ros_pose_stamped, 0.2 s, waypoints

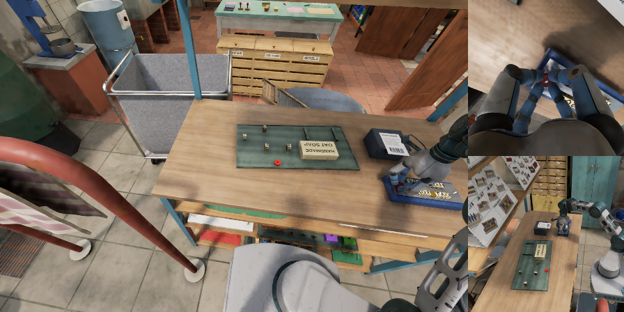R 437 -364 56, 0 0 -100, -23 -97 0, 18, tips 0 -19 157, 19 0 157, 0 19 157, -19 0 158. Base. Camera 14 174 651, 60 9 -79, 15 -99 0
pose: {position: {x: 0.4373, y: -0.3635, z: 0.0562}, orientation: {x: -0.993, y: 0.115, z: -0.001, w: 0.002}}
gripper: {position: 0.0182}
thumb: {thumb_x: 0.0000, thumb_y: -0.0185, thumb_z: 0.1567}
index: {index_x: 0.0188, index_y: 0.0000, index_z: 0.1575}
middle: {middle_x: 0.0000, middle_y: 0.0186, middle_z: 0.1566}
ring: {ring_x: -0.0187, ring_y: 0.0000, ring_z: 0.1577}
base: {forward: 0.0000, left: 0.0000, turn_left: 0.000}

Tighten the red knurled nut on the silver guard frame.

pose: {position: {x: 0.4373, y: -0.3636, z: 0.0567}, orientation: {x: -0.935, y: 0.356, z: -0.001, w: 0.003}}
gripper: {position: 0.0028}
thumb: {thumb_x: 0.0000, thumb_y: -0.0137, thumb_z: 0.1548}
index: {index_x: 0.0104, index_y: 0.0000, index_z: 0.1536}
middle: {middle_x: 0.0000, middle_y: 0.0125, middle_z: 0.1537}
ring: {ring_x: -0.0095, ring_y: 0.0000, ring_z: 0.1536}
